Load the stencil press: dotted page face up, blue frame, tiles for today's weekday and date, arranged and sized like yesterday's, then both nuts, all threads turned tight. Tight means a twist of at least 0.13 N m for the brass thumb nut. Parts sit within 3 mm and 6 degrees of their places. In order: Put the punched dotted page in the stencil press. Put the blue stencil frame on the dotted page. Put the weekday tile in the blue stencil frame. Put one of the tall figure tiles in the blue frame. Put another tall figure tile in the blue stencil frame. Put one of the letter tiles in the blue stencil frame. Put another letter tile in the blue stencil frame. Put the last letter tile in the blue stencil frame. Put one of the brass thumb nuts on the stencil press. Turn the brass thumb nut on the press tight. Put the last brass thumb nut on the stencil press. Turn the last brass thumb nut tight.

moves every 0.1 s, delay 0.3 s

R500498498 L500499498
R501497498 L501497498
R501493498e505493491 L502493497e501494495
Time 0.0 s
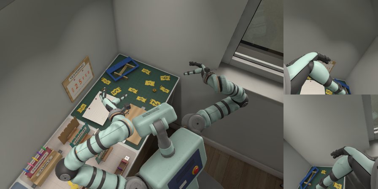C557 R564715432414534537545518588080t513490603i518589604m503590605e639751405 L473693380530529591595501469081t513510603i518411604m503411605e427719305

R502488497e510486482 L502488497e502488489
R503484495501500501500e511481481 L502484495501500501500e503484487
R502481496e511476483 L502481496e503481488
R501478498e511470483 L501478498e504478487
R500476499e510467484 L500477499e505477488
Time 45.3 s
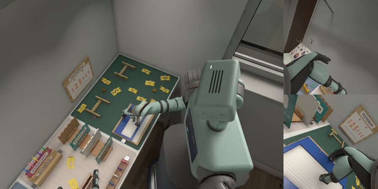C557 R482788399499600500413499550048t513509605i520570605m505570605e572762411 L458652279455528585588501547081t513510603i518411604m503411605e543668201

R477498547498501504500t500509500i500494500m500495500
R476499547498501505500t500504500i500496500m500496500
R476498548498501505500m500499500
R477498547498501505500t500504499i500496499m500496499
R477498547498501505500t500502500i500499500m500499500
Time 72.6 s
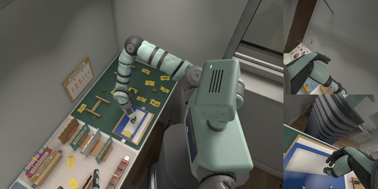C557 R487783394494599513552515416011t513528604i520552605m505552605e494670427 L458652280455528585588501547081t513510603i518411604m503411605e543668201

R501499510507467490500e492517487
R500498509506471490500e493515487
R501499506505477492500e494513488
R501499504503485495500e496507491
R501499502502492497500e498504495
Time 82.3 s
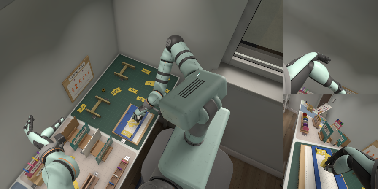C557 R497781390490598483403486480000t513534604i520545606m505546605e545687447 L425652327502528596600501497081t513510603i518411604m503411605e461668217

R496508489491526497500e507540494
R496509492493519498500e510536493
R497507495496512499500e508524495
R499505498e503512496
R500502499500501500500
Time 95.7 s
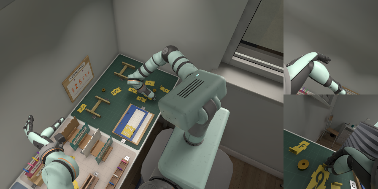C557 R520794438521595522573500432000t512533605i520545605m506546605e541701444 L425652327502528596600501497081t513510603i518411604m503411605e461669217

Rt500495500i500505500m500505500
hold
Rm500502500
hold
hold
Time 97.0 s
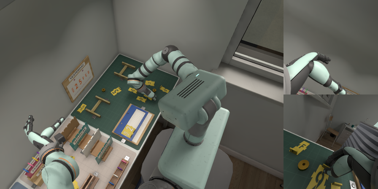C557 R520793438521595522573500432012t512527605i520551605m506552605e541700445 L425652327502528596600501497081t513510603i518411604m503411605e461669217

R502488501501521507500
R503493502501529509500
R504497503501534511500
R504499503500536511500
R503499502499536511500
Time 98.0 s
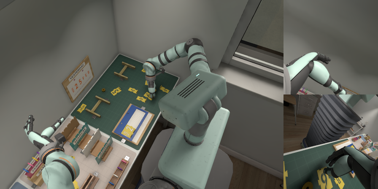C557 R521786439510599510491511401012t512527605i520551605m506552605e570694450 L425652327502528596600501497081t513510603i518411604m503411605e461669217

R504499502495538506500
R504500502494538505500
R503500502494538504500
R503500502494538503500
R504500502493537503500
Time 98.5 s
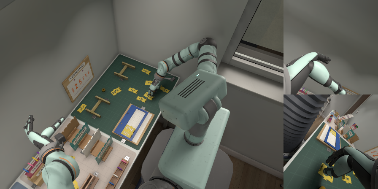C557 R522786440499600497422498438012t512527605i520551605m506552605e587691448 L425652327502528596600501497081t513510603i518411604m503411605e460669217

R503500501492537502500
R503501501491537501500
R503501502490537500500
R503500502490536500500
R503500501491532499500
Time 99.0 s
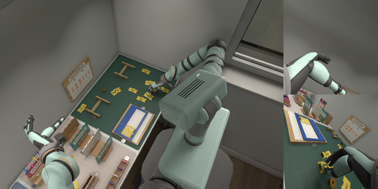C557 R522787442489599487401490506012t512527605i520551605m506552605e598691444 L425652327502528596600501497081t513510603i518411604m503411605e460669217

R502500500492527499500
R501500500494519499500
R501500500496512499500
hold
R501498499500501500500
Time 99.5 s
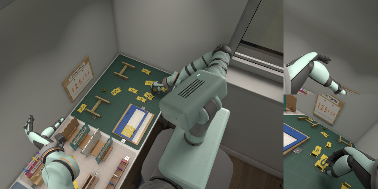C557 R523788442481596478422498563012t512527605i520551605m506552605e605697440 L425652327502528596600501497081t513510603i518411604m503411605e460669217

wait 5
R500498499
hold
hold
hold
R499500498500499501500
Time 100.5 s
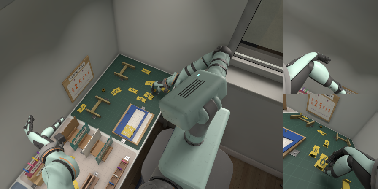C557 R523788442480595477427501568012t512527605i520551605m506552605e606698440 L425652327502528596600501497081t513510603i518411604m503411605e460669217

R498503497500498501500
R497506496500497501500
R495508494500496501500
R496509495500496500500
R497507496
R499504497500499500500
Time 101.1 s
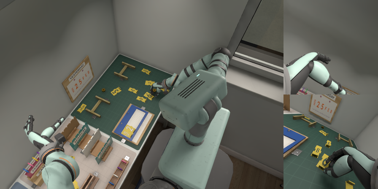C557 R522790441479595477424500565012t512527605i520551605m506552605e605701440 L425652327502528596600501497081t513510603i518411604m503411605e460669217

R500502498
hold
hold
Rt501504500i500497500m500497500
Rt501507500i500495500m500495500
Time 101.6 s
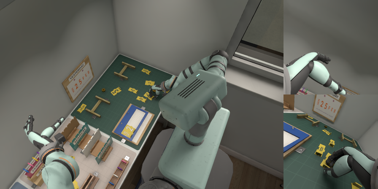C557 R520794439480595476422500563012t512527605i520551605m506552605e604705440 L425652327502528596600501497081t513510603i518411604m503411605e460669217

Ri500495500m500495500
Rt500506500i500494500m500494500
Rt500505500i500494500m500494500
R500497500t500504498i499498499m500499499
R500495499t501508497i498498498m499498498
R501492499t501510496i498497498m499498497
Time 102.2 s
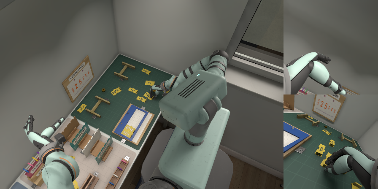C557 R520794440480595476422500563001t513533605i521546606m506547606e604705440 L425652327502528596600501497081t513510603i518411604m503411605e460669217

R501488499t501511497i499495498m499494498
R501484499t501510497
R501483499i499494498
R501486500
R500490500
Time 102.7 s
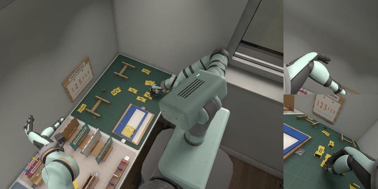C557 R520791440480595476422500563000t513534605i520546606m505546605e604702440 L425652327502528596600501497081t513510603i518411604m503411605e460669217

R500494499
hold
hold
R500496496
R497494490500499501500
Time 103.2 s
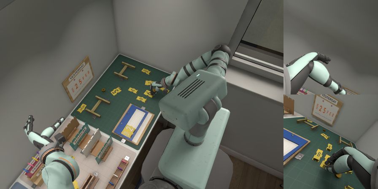C557 R520785440480595476422500563000t513534605i520545606m505545606e604697441 L425652327502528596600501497081t513510603i518411604m503411605e460669217

R493493481500498502500
R488492471500498502500
R484493463500497502500
R482496456500496503500e494527497
R480497453500496504500e491534495
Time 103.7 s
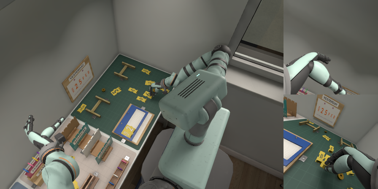C557 R519783435479595475421499562000t513534605i520545606m505545606e605698441 L425652327502528596600501497081t513510603i518411604m503411605e460669217

R480498453500496504500
R480500453500496503500
R480500454501496503500
R482504458501496503500
R484507464500497503500e483533485
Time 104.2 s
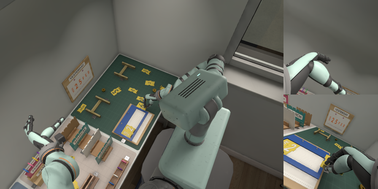C557 R508782411476594474418494556000t513534605i520545606m505545606e601714438 L425652327502528596600501497081t513510603i518411604m503411605e460668217

R489508475500498502500e487523488
R493508484500498501500
R497507492
R499503497
hold
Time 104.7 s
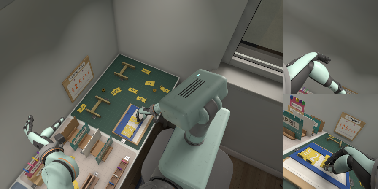C557 R498785391473593474415489551000t513534605i520545606m505545606e592735430 L425652327502528596600501497081t513510603i518411604m503411605e460668217

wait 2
R501499500
hold
R499499499498502499500
R497500498497503497500
R497502499498502497500
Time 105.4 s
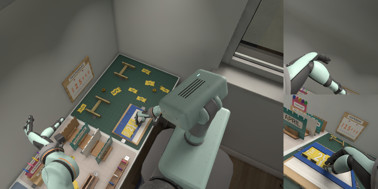C557 R497787389473593474414489550000t513534605i520545606m505545606e591737428 L425652327502528596600501497081t513510603i518411604m503411605e460668217

R497502499
R498502500
R500502500
R501501500501499502500
R501501500502498504500
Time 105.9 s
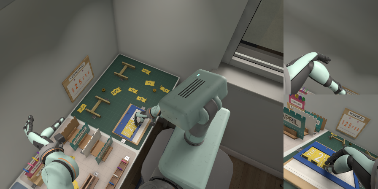C557 R495789388475593472416494553000t513534605i520545606m505545606e589739427 L425652327502528596600501497081t513510603i518411604m503411605e460668217

R501501499501499504500
R502501499501500502500
R502500499
hold
hold
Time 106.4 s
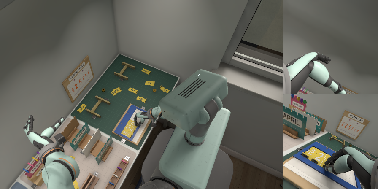C557 R495790388471592473415489552000t513534605i520545606m505545606e590740426 L425652327502528596600501497081t513510603i518411604m503411605e460668217

hold
R501499499
R501499498
hold
Rt501507498i499496499m500496498
